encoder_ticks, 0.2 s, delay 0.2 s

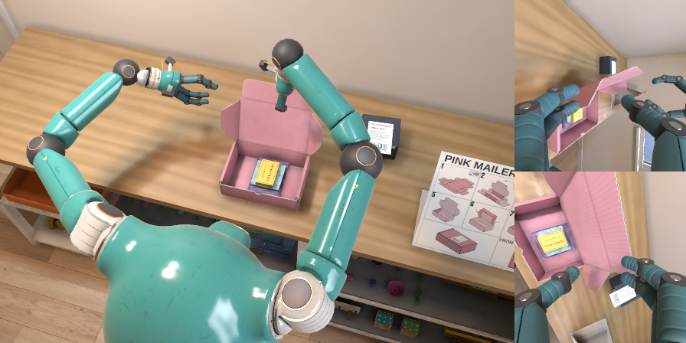R joints 109 31 -62 67 82 -94 64, 590 1 307, 27 7 -96, 96 -11 26, 52, tips 0 -35 146, 12 34 146, -12 34 147. L joints 50 73 -27 90 124 -54 116, 569 243 248, 40 -79 -46, 2 -49 87, 53, tips 0 35 145, 12 -34 147, -12 -35 146. Torso joints 468. Base. Camera -322 -329 1459, 48 23 -84, 38 -92 -4
3289,2400,1345,2805,2985,973,2778,52,0,-35,146,12,34,146,-12,34,147,2622,2873,1741,3076,3463,1435,3372,53,0,35,145,12,-34,147,-12,-35,146,468,0,0,2048

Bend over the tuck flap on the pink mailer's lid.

3297,2322,1312,2661,2919,1047,2574,53,0,-36,146,12,35,146,-12,34,147,2622,2874,1741,3077,3462,1435,3373,53,0,35,145,12,-34,146,-12,-34,146,468,0,0,2048
